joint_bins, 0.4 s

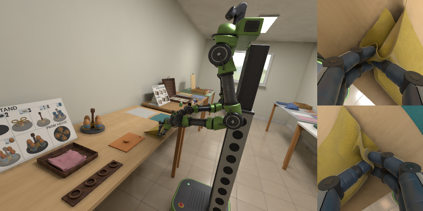R joints -30 -23 105 5 -20 150, 422 -55 852, 48 0 -88, -59 -74 -33, 0, tips 0 -6 145, 12 5 147, -12 4 146. L joints -5 -28 107 53 -27 98, 420 153 851, 49 -1 -87, 64 -67 37, 0, tips 0 10 145, 12 -1 145, -12 -1 147. Torso joints 728. Base. Camera 26 1184 1381, 37 -89 -26, -91 -41 11

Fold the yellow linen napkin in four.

126 126 128 122 131 134 0 128 128 128 128 128 128 128 128 128 128 126 127 135 131 120 0 128 128 128 128 128 128 128 128 128 128 128 128 128
